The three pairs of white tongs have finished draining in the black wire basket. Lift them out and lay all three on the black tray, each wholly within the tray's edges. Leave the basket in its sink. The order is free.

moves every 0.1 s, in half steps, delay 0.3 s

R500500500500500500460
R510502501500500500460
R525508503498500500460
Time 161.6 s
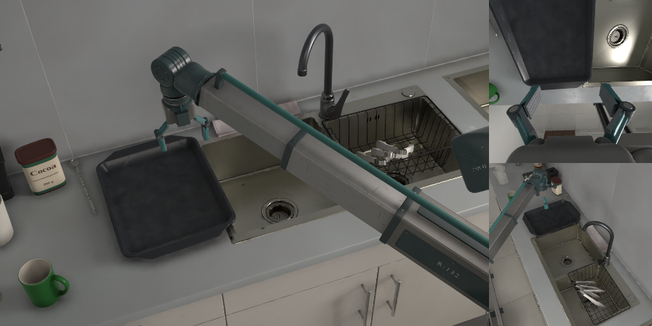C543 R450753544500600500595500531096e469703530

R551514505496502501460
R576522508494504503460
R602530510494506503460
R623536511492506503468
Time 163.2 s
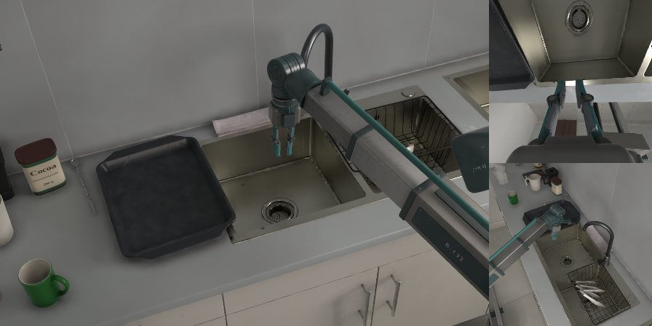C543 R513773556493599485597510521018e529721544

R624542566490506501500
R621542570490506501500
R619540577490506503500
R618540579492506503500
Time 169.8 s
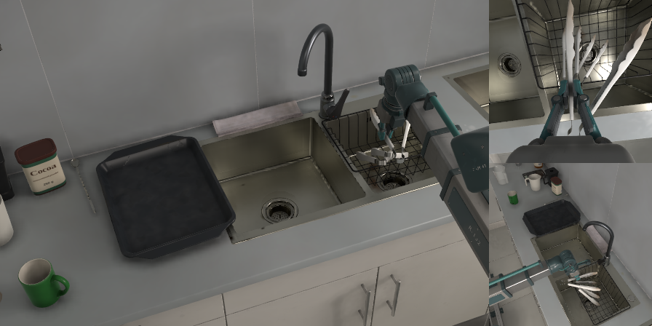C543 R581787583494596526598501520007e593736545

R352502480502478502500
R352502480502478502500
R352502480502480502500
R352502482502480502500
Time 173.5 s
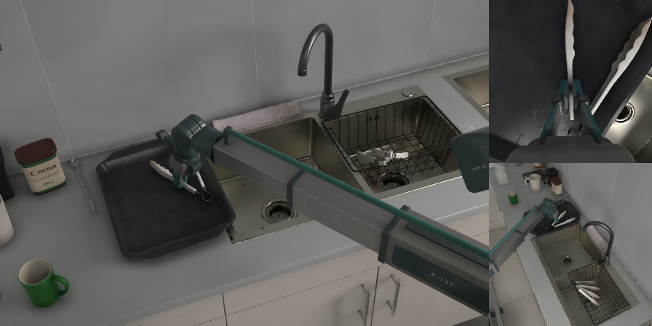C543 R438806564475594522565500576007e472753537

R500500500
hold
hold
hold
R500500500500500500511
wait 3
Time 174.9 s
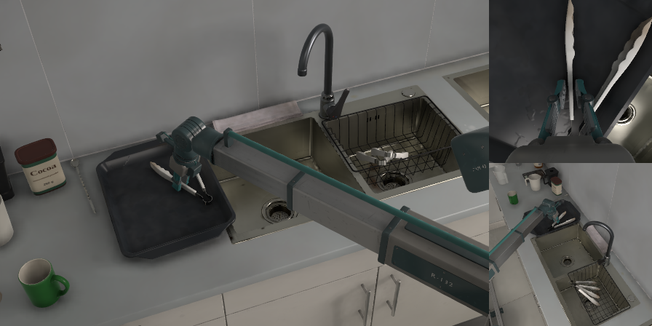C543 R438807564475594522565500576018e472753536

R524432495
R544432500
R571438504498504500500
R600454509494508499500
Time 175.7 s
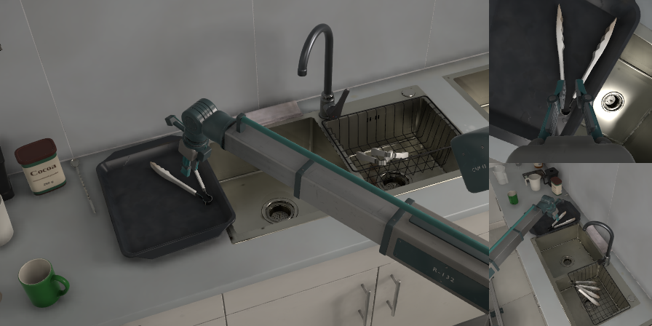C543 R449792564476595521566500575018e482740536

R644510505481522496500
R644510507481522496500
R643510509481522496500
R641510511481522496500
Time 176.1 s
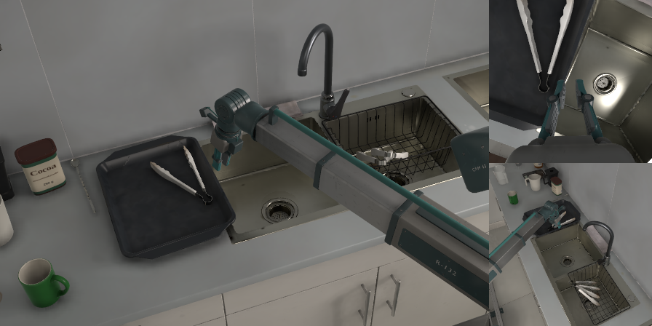C543 R471790565478596515574506567018e502738539

R641510513481522496500
R641512515481522496500
R642510521481522496500
R641510525479524497500
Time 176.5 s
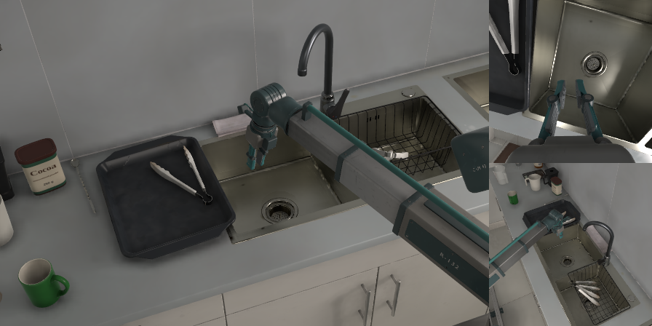C543 R495792567481598507582511557018e522739543

R639510529479524497500
R638510536479524497500
R635512542481522496500
R634512548481522496500
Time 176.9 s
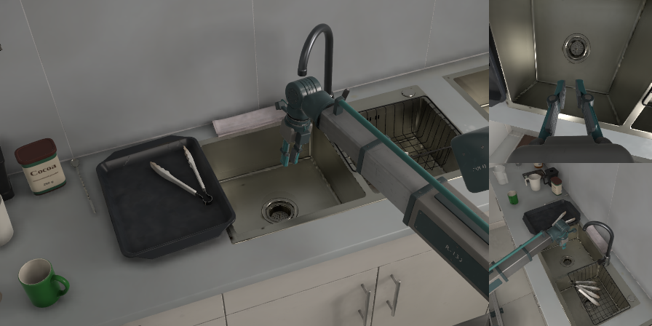C543 R518794570483599499588516544018e542740549

R631512555481522495500
R626510564481522496500
R621510572481522496500
R614510583481522496500
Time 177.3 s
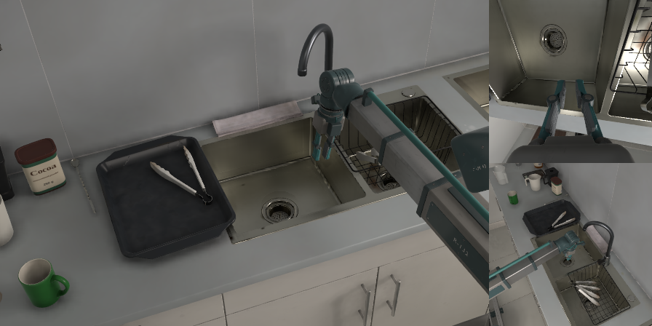C543 R541795576484598490594519530018e561742559

R609510590481520496500
R604514595483520496500
R599518587483520496500
R591524572485520496500
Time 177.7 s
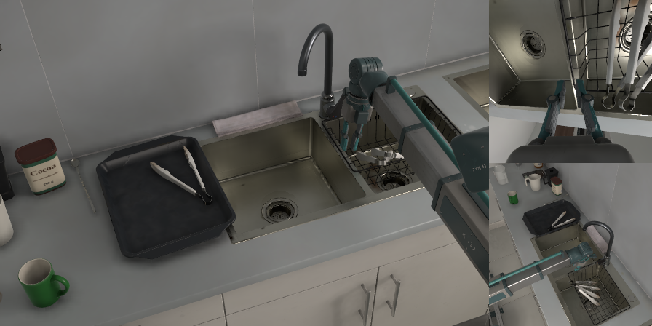C543 R561797587483597482597520516018e578744574

R578528554485516496500
R561526534490512497500
R541518521494508499500
R521510509
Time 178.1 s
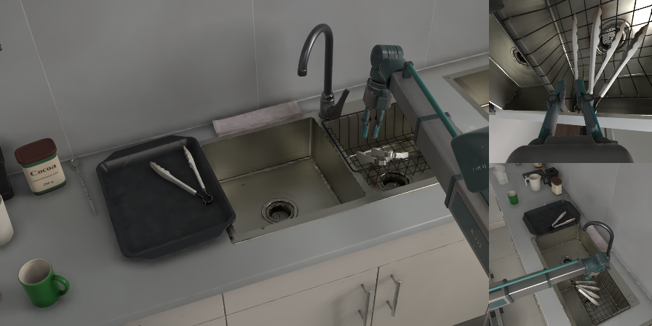C543 R578800602482595474598519503018e593747592

hold
hold
hold
R502512500
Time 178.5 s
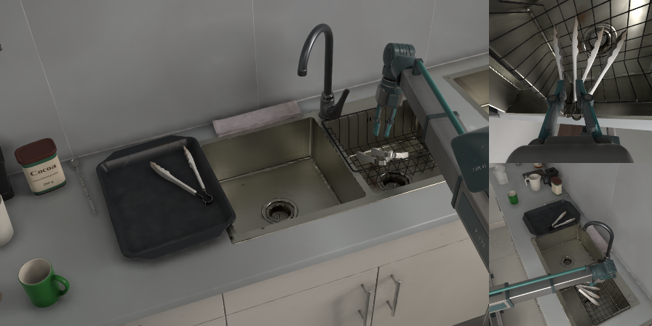C543 R586803606481594470598518496018e600751599

R502526500
R502544500498502502500
R502556500
R500556498
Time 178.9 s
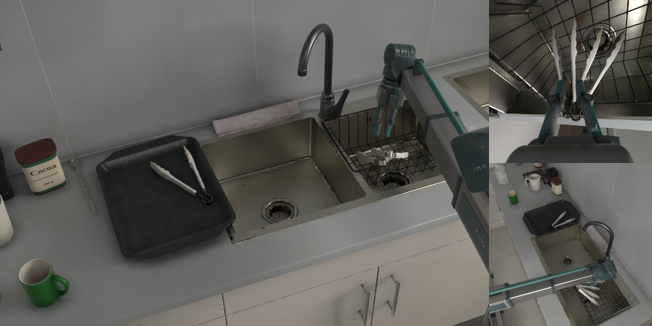C543 R587804607482594471598518496018e601751599

R497554492
R493544491
R492538489
R493530491
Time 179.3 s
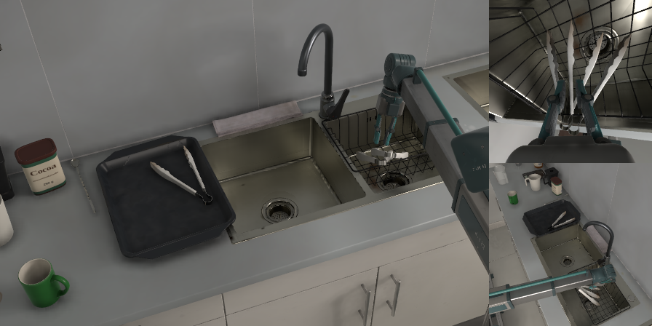C543 R587813606480593470598519495018e601759599

R495524493
hold
R500506498
hold
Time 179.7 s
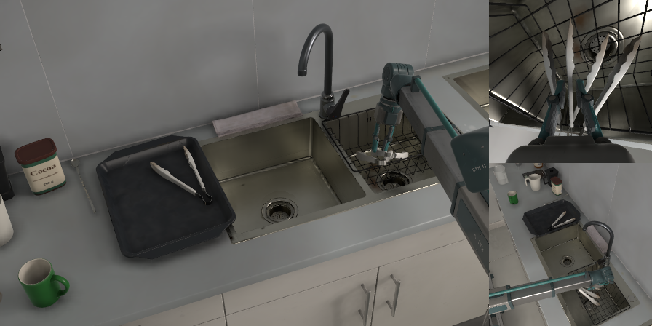C543 R586819605480593470598519495018e601765597

R500500500500500500482
hold
hold
hold
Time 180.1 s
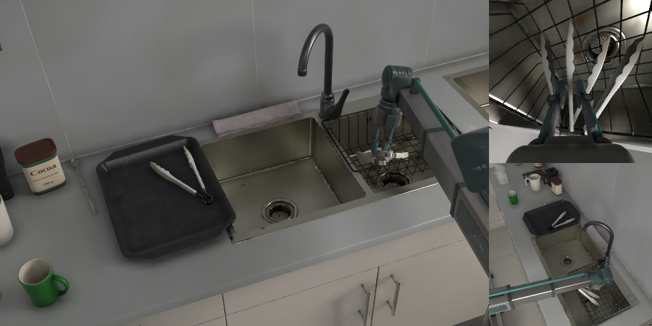C543 R585820604480593470598519495018e600766597

hold
hold
R500492502
R501476504
R503458504502500500500
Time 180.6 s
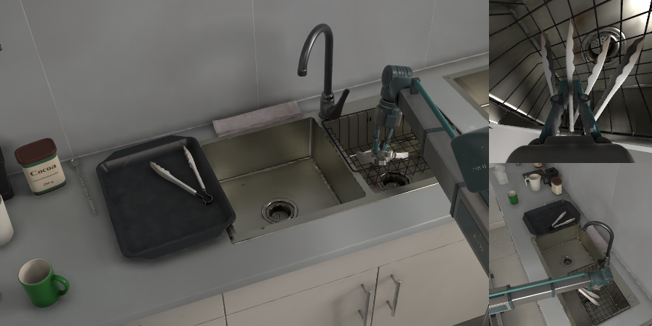C543 R585820604480593470598519495009e600766597

R505440503504500499500
R504434497512500496500
R505432489519500493500
R503436477529498492500
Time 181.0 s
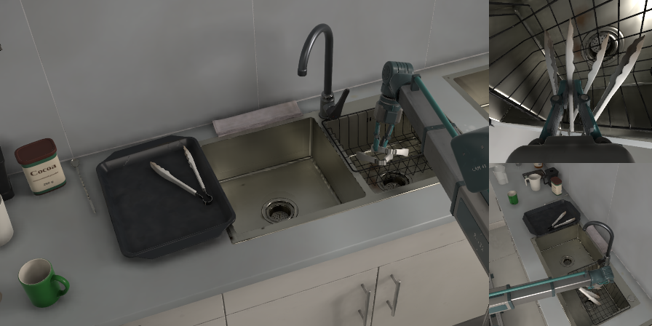C543 R586816605480594471598519495009e600763597

R502440469537498489500
R501444466541498488500
R501446464543500488500
R503448463543500488500
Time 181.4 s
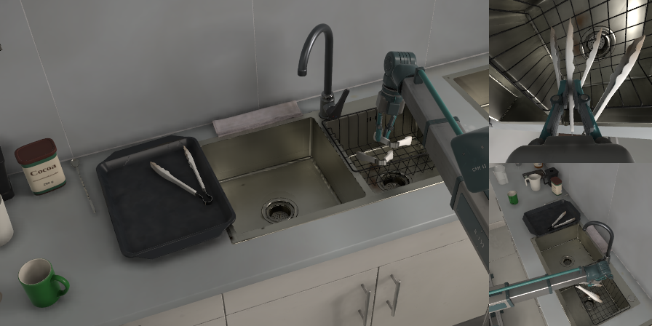C543 R586805603484597481599516497009e600752591

R503448463543500488500
R503448463541498488500
R501452466537498489500
R502458471531500490500
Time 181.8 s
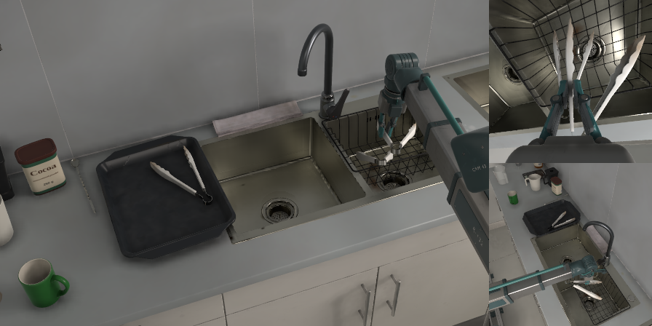C543 R587796597490599505600510501009e597743572

R501470480523500493500
R500480488516500496500
hold
R502496498504500499500
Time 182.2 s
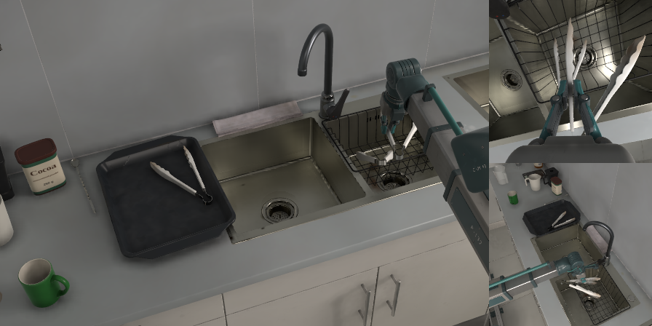C543 R587789592496597525600503503009e595738555

hold
hold
hold
R483502496500496500500
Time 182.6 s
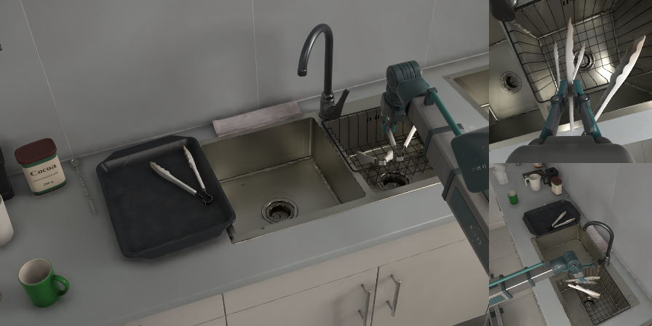C543 R587787591497595530600502503009e594736549

R465502493500492500500
R433502485500486500500
R408500480502480500500
R381500474502472502500
R367502470502468502500
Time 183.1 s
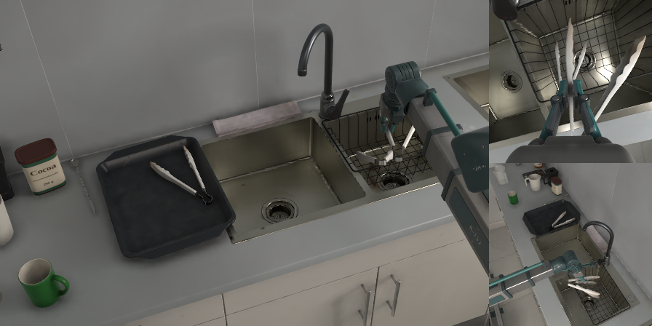C543 R585787590497595530600502505009e593737549

R356502467502466502500
R354502467502466502500
R352502468502466502500
R352502468502466502500
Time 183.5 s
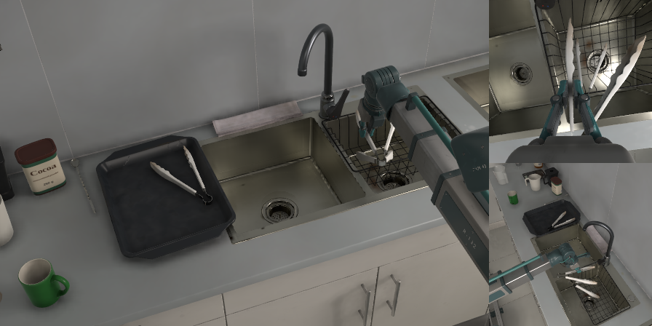C543 R568787586493595531598502518009e580737546

R352502468502466502500
R354502467502466502500
R354502467501466504500
R354502467501466504500
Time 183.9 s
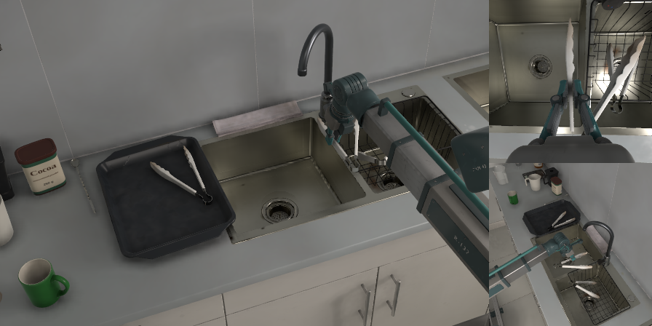C543 R544788581487594530593502537009e563737542

R352502466501466504500
R352502466502468502500
R352502466502466502500
R354502467502466502500
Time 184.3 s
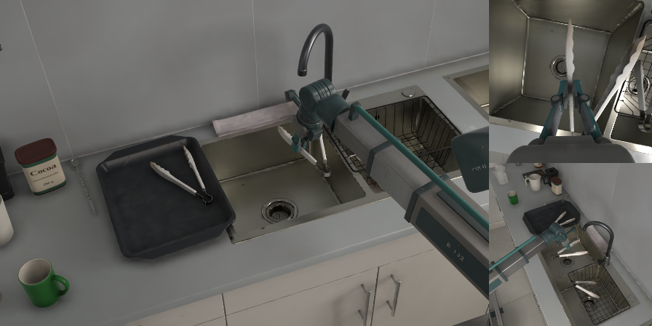C543 R520788576480594527584502554009e545738539

R354502467502466502500
R354500467502466502500
R352500466502466502500
R352500466503466504500
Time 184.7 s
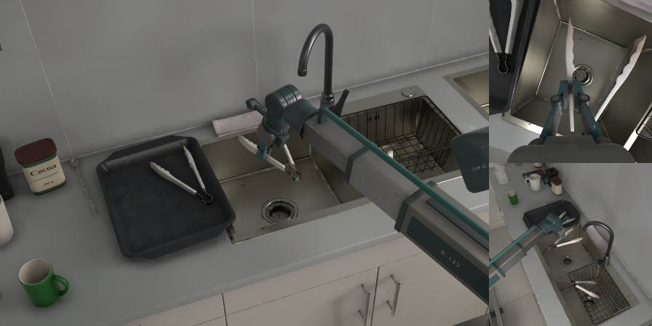C543 R495788570474594524572502569009e526738537

R352502466503466504500
R354502467503466504500
R354502467502466502500
R354502467502468502500
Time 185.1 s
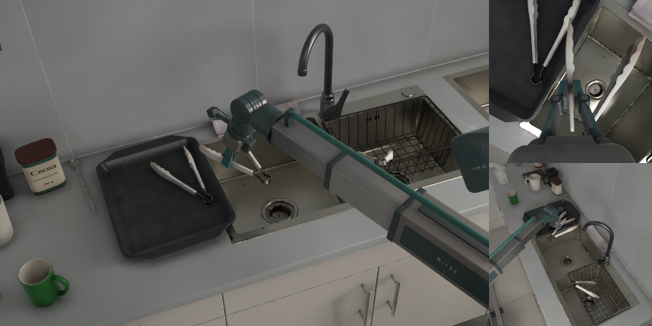C543 R471789565469593520558501582009e506738536

R354508467502468502500
R358516467502470502500
R373528469500474502500
R394538474500480502500
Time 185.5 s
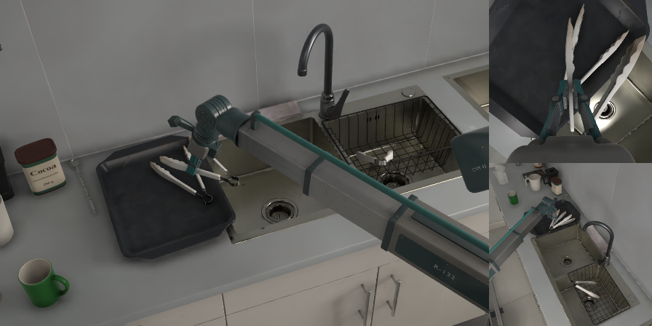C543 R447789559465592515541501591009e486739535

R425548482
R454552490
R477556495500498500500
R492556497
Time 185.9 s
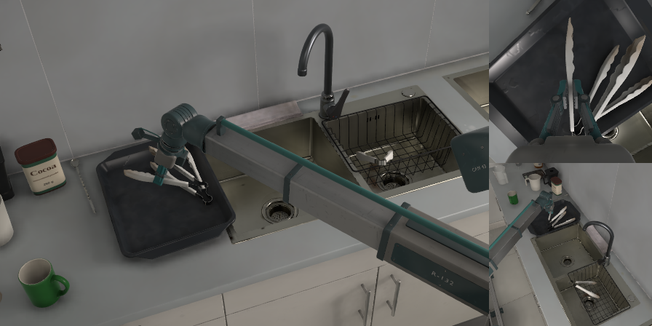C543 R425793554463592510526500596009e466742534

R498546498
R500534500
R500518500
hold
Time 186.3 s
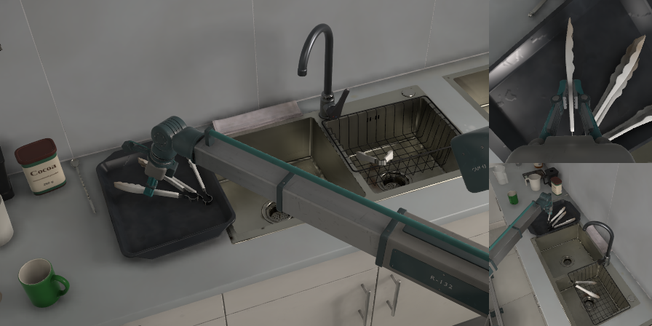C543 R419802553462592509524500597009e461750533

R500502500
hold
hold
R500500500500500500515
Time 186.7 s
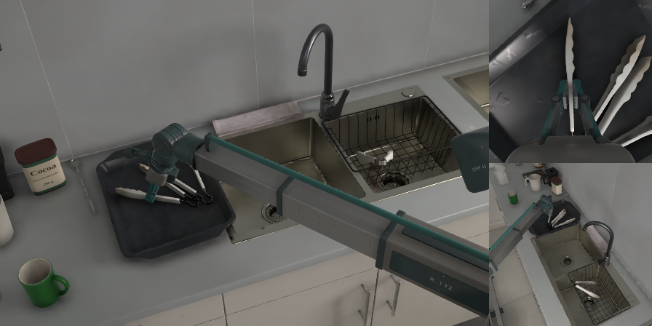C543 R419806553462592509524500597009e461754533

hold
hold
hold
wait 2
R502492500
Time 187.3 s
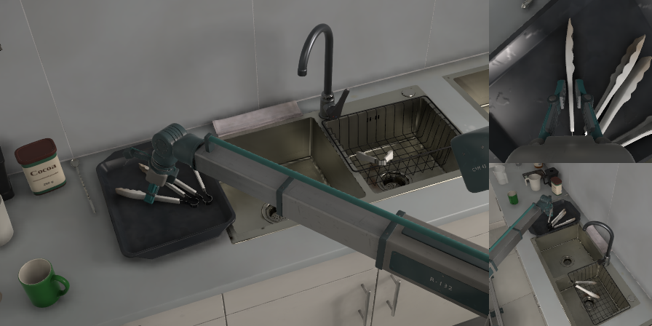C543 R419806553462592509524500597023e461754533

R504478499
R510458499
R518440500
R533430502
R553430505500502500500
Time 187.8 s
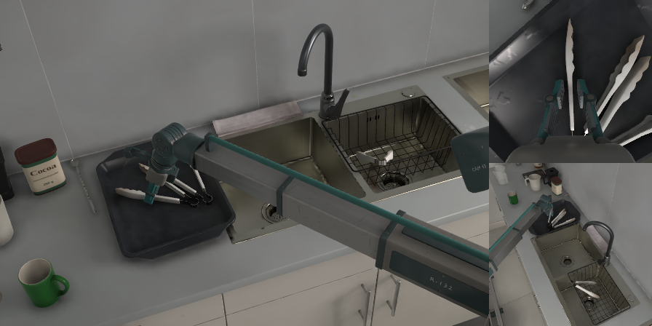C543 R419805553462592509524500597024e461753533

R578438510498506498500
R604448510493512495500
R623458511489518493500
R635470510487522492500
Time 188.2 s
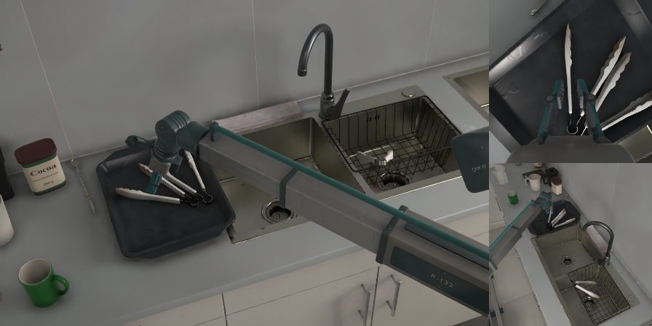C543 R424795553462592509524500597024e465744533

R641480509485524490500
R643484509484526488500
R642486507484528488500
R642486507484528488500
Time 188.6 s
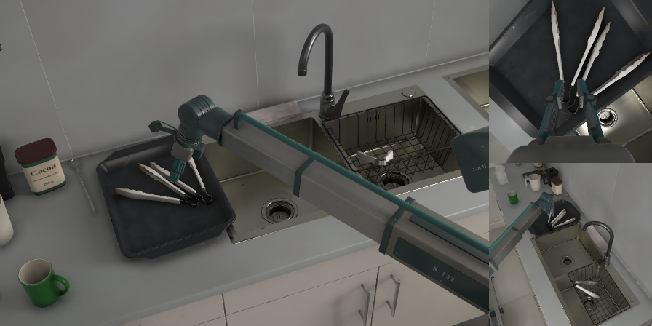C543 R442787555466594508532504595024e481737535

R644488509484528488500
R643488511484528488500
R643488513484528488500
R641490515484528488500
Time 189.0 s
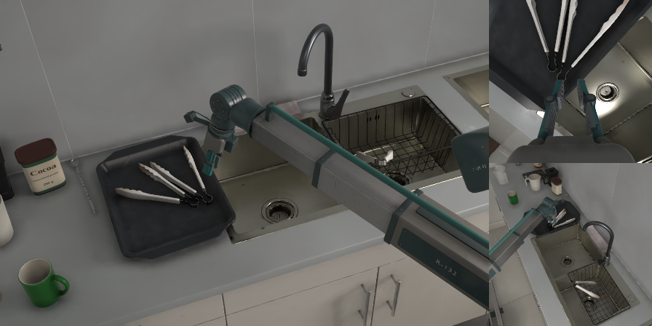C543 R466784556472596504547510588024e499733537

R642492517482528486500
R642496521482528486500
R641496527484528486500
R640498531484528488500
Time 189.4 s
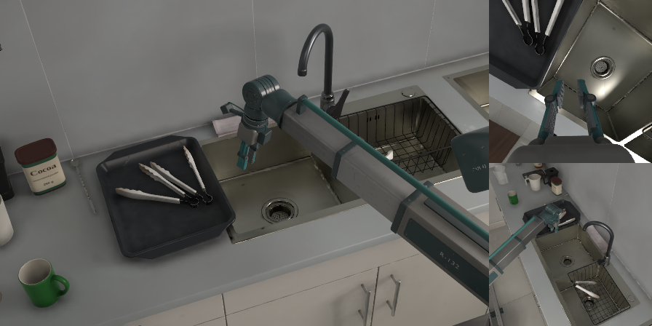C543 R489782558478598499561514578024e518731540

R638500538484530488500
R635504542484530488500
R634508550484530488500
R631512555484528486500
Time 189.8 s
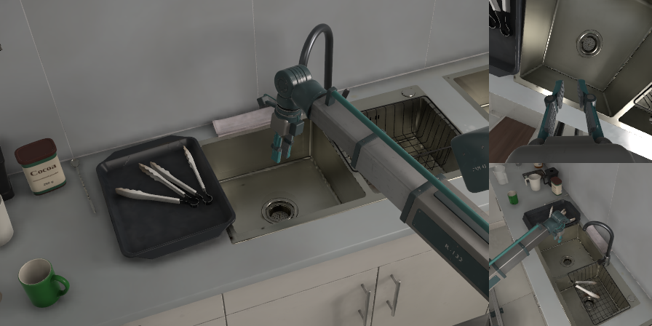C543 R513782562485599493574516566024e535730546

R626516564482528488500
R621520570484526488500
R614526579484526488500
R607530586484526488500
